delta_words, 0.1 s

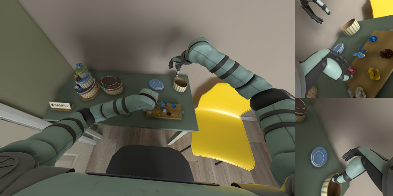R 150 396 446, 0 100 1, -36 0 93, 60, tips 13 3 105, 18 75 105, 3 76 105. L 36 510 299, 0 100 0, -29 0 -96, 32, tips 12 -17 104, 20 -61 105, 5 -62 105. Base. Head 4 51. Camera 569, -1 84 54, 100 1 0

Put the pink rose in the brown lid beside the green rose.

R right 0 open 1t501500500i500500500m500500500 L down 13 away 1 tipaway 0 open 1t500500500i500500500m500499500 B500500500
